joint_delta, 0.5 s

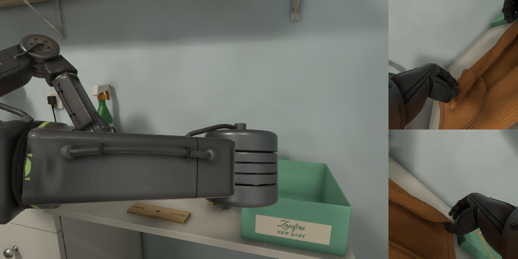R joints 82 41 -102 99 -1 -38 94, 648 -87 34, 54 20 -82, 77 29 57, 17, tips 12 25 104, 17 55 105, 4 54 105, -11 54 102, -24 56 92. L joints 120 13 -138 121 48 -77 139, 518 101 36, 29 11 -95, -89 -33 -31, 0, tips 14 -37 102, 18 -49 105, 4 -48 104, -10 -43 102, -24 -45 92. Torso joints 573. Base. Camera 58 -526 326, 76 61 -22, 62 -78 -2

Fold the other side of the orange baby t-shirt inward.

R499520502533498487497511t500494500i500506500m500506500r500507500l501507500 L495498497498491496506501t500492497i499508497m500501500r500500500l500500500 B500500500
